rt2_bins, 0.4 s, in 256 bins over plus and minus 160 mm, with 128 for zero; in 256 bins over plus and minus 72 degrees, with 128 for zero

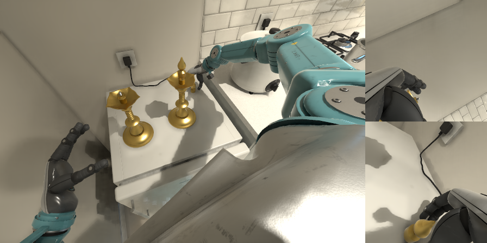R 528 -523 37, 0 -1 -100, 96 28 0, 43, tips 15 17 125, 24 75 125, 7 75 125. L 347 -6 278, 0 -94 35, -100 0 0, 96, tips 15 12 123, 21 -106 124, 4 -106 125. Base. Head -43 53. Camera 104 -50 562, 44 -40 -80, -68 -74 0

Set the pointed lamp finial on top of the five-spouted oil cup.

0 127 131 114 128 128 128 176 128 131 128 128 123 128 128 123 128 128 128 128 128 128 128 0 128 128 128 128 128 128 128 128 128 128 128 128 128 128
